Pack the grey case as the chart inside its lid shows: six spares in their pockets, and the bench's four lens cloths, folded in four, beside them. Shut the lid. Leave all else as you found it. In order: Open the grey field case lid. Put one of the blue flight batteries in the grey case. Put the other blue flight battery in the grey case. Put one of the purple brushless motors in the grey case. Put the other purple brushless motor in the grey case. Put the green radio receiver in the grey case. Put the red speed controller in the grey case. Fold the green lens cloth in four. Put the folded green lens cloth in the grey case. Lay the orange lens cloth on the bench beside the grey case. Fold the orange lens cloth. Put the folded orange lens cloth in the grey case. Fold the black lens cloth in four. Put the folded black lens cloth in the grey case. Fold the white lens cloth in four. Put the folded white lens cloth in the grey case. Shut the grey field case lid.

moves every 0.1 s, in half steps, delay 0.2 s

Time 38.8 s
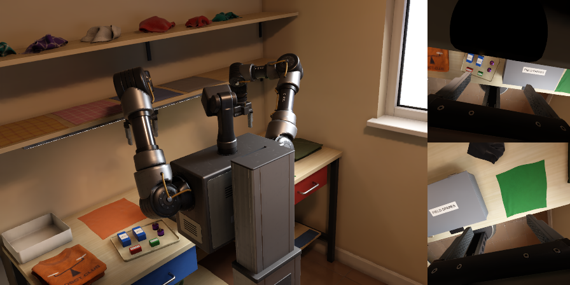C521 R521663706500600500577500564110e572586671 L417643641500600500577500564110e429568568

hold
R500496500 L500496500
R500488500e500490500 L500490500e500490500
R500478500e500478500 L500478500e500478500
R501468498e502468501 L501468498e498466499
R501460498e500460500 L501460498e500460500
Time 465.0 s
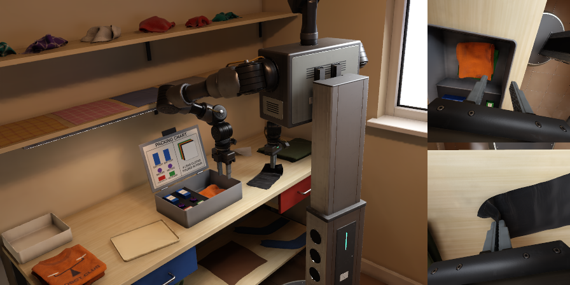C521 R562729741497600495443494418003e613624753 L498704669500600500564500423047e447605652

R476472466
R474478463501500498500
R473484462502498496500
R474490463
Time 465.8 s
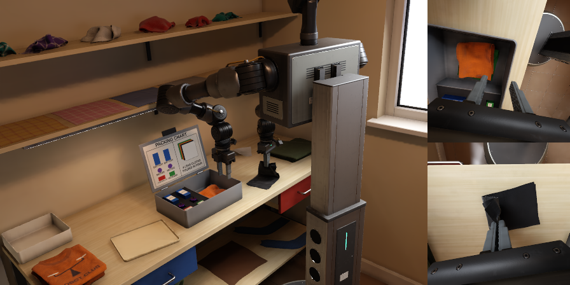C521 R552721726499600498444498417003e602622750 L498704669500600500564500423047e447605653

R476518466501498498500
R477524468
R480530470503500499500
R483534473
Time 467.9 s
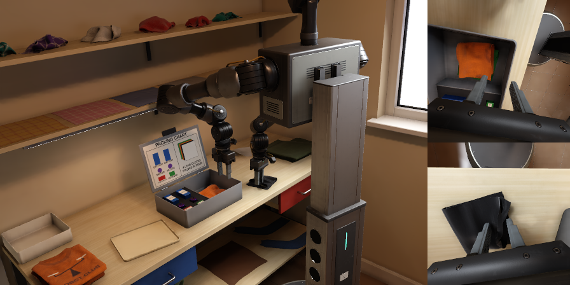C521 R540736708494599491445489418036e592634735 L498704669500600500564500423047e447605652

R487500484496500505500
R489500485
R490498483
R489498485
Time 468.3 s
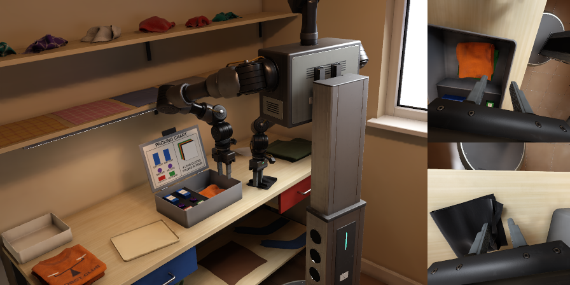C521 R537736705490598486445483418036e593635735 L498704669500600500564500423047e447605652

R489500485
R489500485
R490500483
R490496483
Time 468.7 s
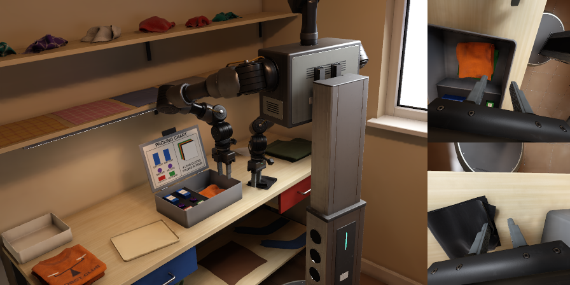C521 R535735701490598486445483418036e591635733 L498704669500600500564500423047e447605653

R494488489
R496476494
R501460503503500497500e490474518
R507446509506500496500
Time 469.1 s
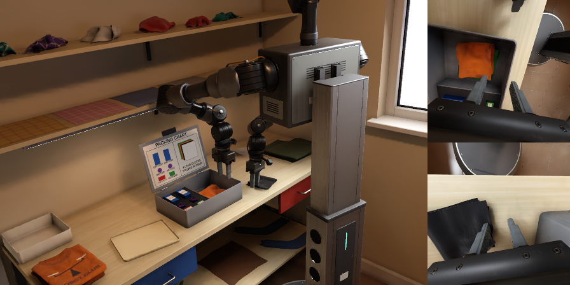C521 R533734699490598486445483418036e589635731 L498704669500600500564500423047e447605653

R512438514
R514442513501500498500
R509464508
hold
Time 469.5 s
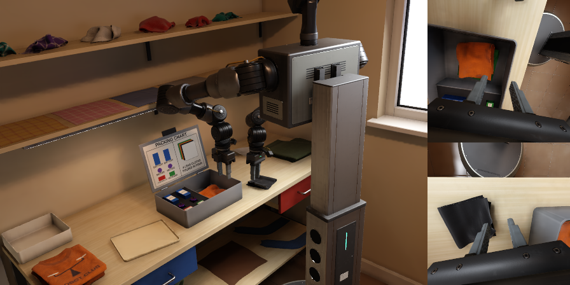C521 R535723700492599489445486418036e588629737 L497704669500600500564500423047e447605653

hold
hold
R517498520499516497510 L506500516
R538498542497532497500 L515500532
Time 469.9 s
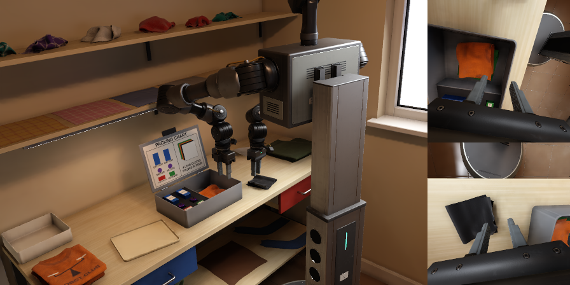C521 R536720701492599488445486418036e589627739 L498704669499600500564500423047e446605653

R547498553496538498500 L519498543
R546498550496538498500 L522498544e522496535
R537496546497538497500 L522500540501498498500e523494534
R532498542498540495500 L522500535502496496500
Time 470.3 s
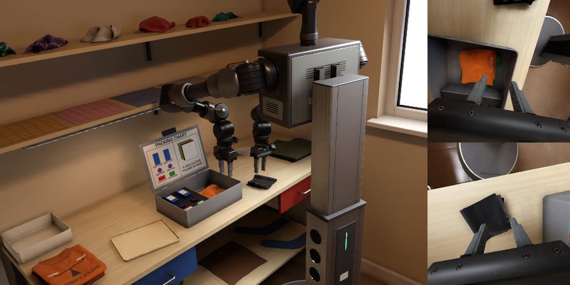C521 R543719709491599489428486432046e597627744 L500704675500600500564500423047e449605657

R527498538497538497500 L521500533504492495500
R525498539497538497500 L522502535504490495500
R521496537497538497500 L526504537504490495500
R517498536497538497500 L527504538504490495500
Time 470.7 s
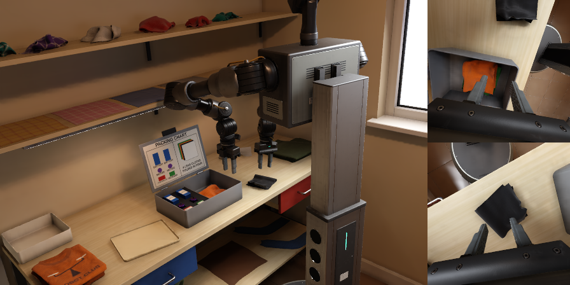C521 R549719718491599489412486455046e607628749 L505704683502600502567500426047e453604663

R512498533499538497500 L526506537504490495500
R507498529499538497500 L524506534504490495500
R504498526497538497500 L524508534504490495500
R503498523497540497500 L526508535504490495500
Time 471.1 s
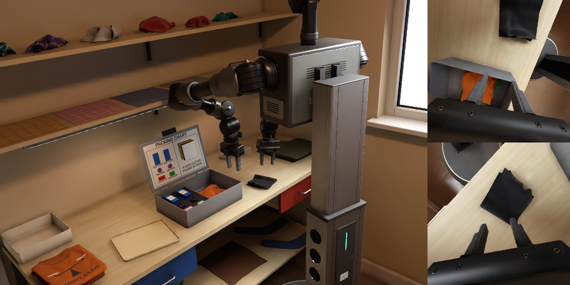C521 R552718726490599490403488481046e613628751 L510705691505600505572500431047e457606666

R498498521497540497500 L528510536504488495500
R496498520497538497500 L529510534506488496500
R489498515493536495500 L529512534506490496500
R486498512489536495500 L529512534504490495500e522510516
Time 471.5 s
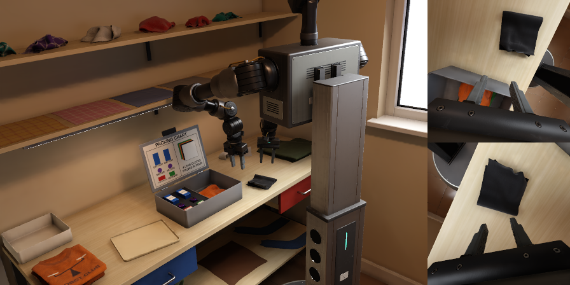C521 R553718730490599491401490510046e615628751 L516707698508599508577499437047e460609669

R480496507487536495500 L531512530504490495500
R476496505485534494500 L531512530504490495500
R472498503485534494500 L532514531504490495500
R472498503487532495500 L531514529504490495500
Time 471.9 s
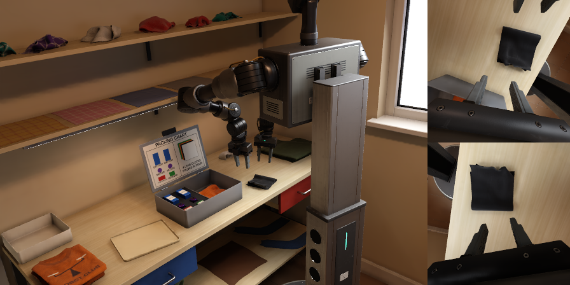C521 R549717733490598486407496536046e613629750 L522710705510599512582499443047e465612672

R480498500491522496500 L521510518503494497500
hold
R498500499
hold
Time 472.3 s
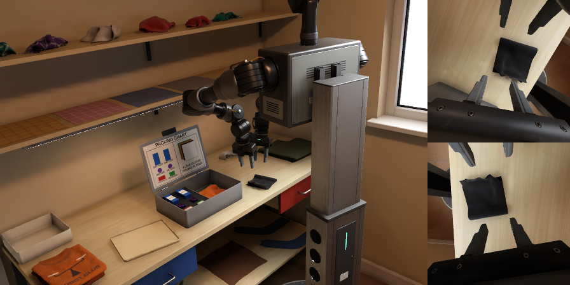C521 R545717733491597479415503553046e608629748 L527712710512598515585498447047e470616674

hold
R502500501 L502498501
B500500502
R504500502 L504500502 B500500505
R506500501 L503500503500502500500 B500500508
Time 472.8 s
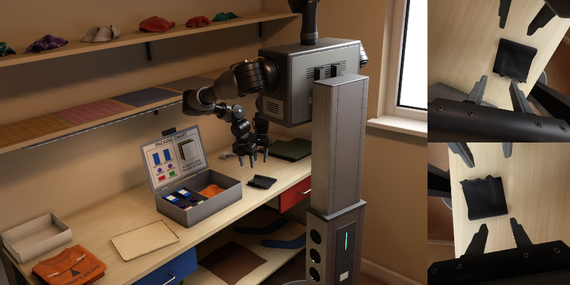C521 R545717733491597479415503553046e608629748 L527712710512598515585498447047e470616674

R508500501500502500500 L505500504 B500500510
R509500504500504500500 L508500506500502500500 B500500512
R513500505500504500500 L512500507500504500500 B500500514
R518500508500504500500 L513500510500506500500 B500500516
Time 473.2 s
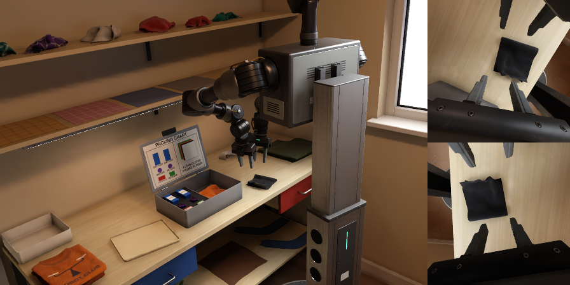C521 R543717732491597479414503552046e607629748 L526712710512598515586498448047e469616672

R520500509500506500500 L515500511500506500500 B500500517
R522500509500506500500 L519500512500506500500 B500500519
R526500511500508500500 L520500515500506500500 B500500521
R528498512500508500500 L522498516500508500500 B500500522
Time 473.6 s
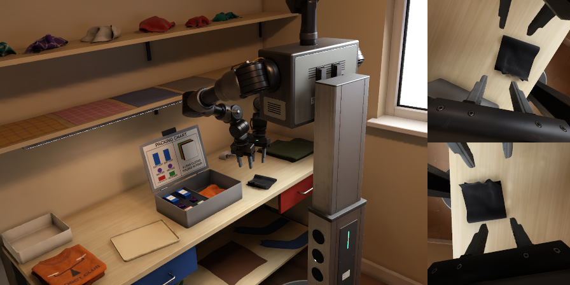C521 R542717732491597479414503551046e605630750 L525712709512598515586498449047e470616668

R531498513500508500500 L525498517500508500500e523494523 B500500522
R534500512500508500500 L526500520500508500500e525494524 B500500522
R535502515500510500500 L528500521500508500500e526498522 B500500523
R535500515500510500500 L526500520500510500500e526498522 B500500524
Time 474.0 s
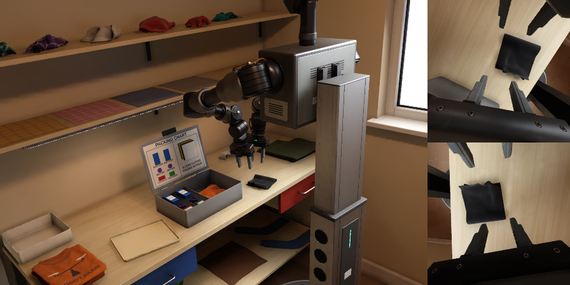C521 R541717731491597479413503550046e603630754 L524712708512598515587497450047e471616665

R533500514500508500500 L526500520500510500500 B500500524
R535500515500508500500 L526500520500510500500 B500500523
R535500515500510500500e539494515 L528500521500510500500 B500500522
R537500516500510500500 L530500521500508500500 B500500521
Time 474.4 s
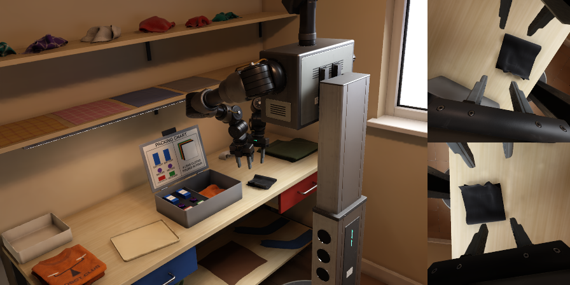C521 R540717731491597479413503549046e602631757 L523712708511598515587497451047e474615661

R535498515500508500500 L526500520500508500500 B500500520
R533500514500508500500 L524500519500508500500 B500500519
R529500513500508500500 L524498519502508501500 B500500518
R528500512500508500500 L523498516502508501500 B500500516
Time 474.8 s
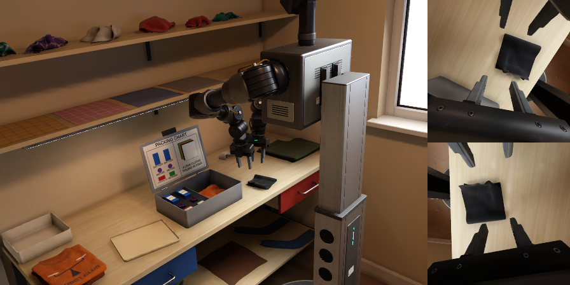C521 R541717731491597479413503549046e602630761 L524712708512598515587497451047e478616658

R528500512500508500500 L522500516500508500500 B500500513
R526500511500506500500 L518500514500506500500 B500500511
R522500509500506500500 L516500513500506500500 B500500509
R518500508 L515500511 B500500507
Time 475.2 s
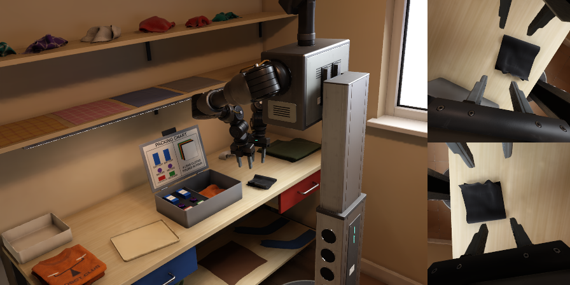C521 R542717732491597480414503551046e602630763 L524712709512598515586498449047e481616657

R513500505500504500500 L512500507500504500500 B500500504
R509500504 L510498507
R509500504500502500500 L507500505500502500500
R507500503500502500500 L505500504500502500500
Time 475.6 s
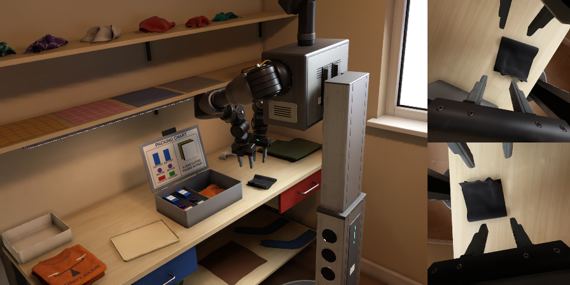C521 R543717733491597480414502552046e604629765 L526712709512598515586498448047e483616657

R506498501 L504500502
R503498499
hold
hold
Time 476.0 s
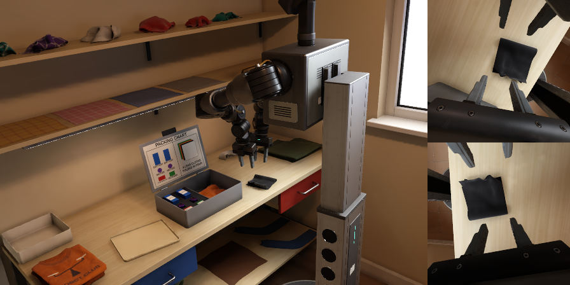C521 R545717733490597480415502553046e606629765 L527712710512598515585498447047e484616657

R491516492 L505528504
R481532483 L508558508
R479546482 L510572507
R481552488 L508568506
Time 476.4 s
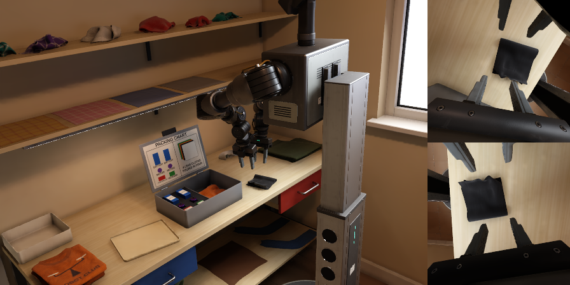C521 R543719732490597480415503553046e605630765 L528716711512598515585497447047e485617658

R489562491 L507570503
R494564493 L503566503
R497552497 L504552502
R499534497 L502534501
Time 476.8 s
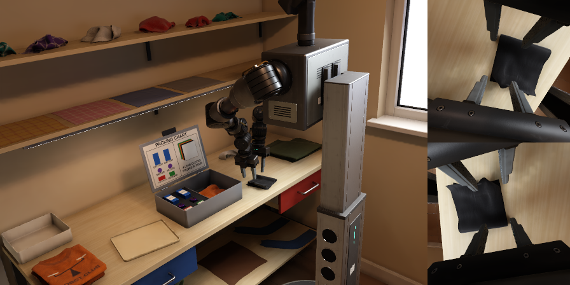C521 R540731729491597480415503553046e600636759 L529731712512598514585497447047e494626658

R498520499 L500520500
R500514500 L498514499
hold
R503504499500500500493 L500502500500500500493
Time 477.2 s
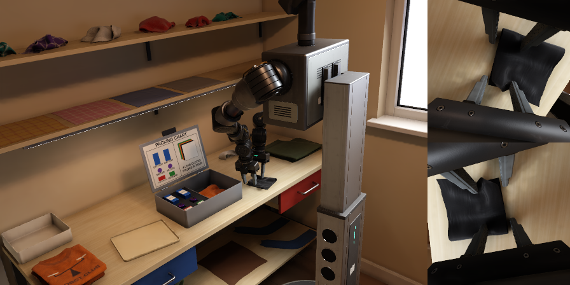C521 R540737729490597480415503553046e599639756 L529737712512598515585497447047e501631657

R505504498 L503502499
R507504499500500500487 L505502498500500500486
R507504499 L506502496
R508504497500502500490 L504502495500500500492
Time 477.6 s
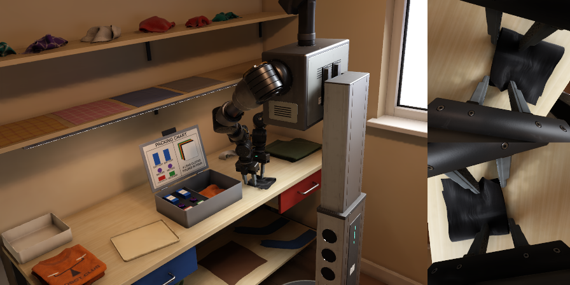C521 R540738729491597479415503552034e599640756 L530738712512598515585497447034e501632657

R509504495 L507502494
R508504497502500501495 L506502496500500500493
R509504495 L506502496
R509504495500500500492 L506502496500500500493
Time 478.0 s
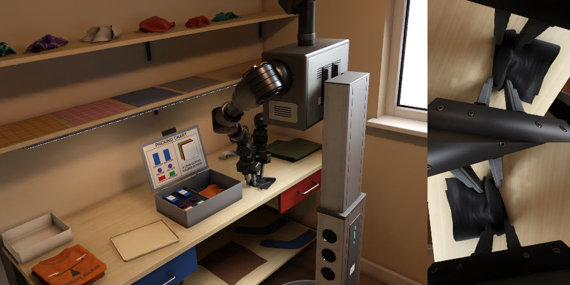C521 R541738728490597479415503553019e600640756 L531738711513598515585497447019e501632657

R509504495 L507502494
R508504497500500500494 L507502494500500500494
R510504496500500500494 L507502494500500500494
hold
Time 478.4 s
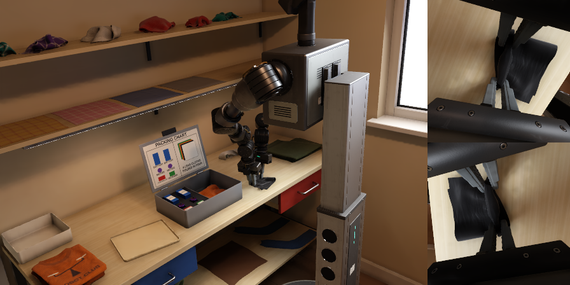C521 R543737727490597480415502553006e601640756 L532738710513598515585497447008e501632656

hold
R504504500 L501502498
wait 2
R510470498502500501500 L504470495501500503500
R515438491503502503500 L510436491502502505500
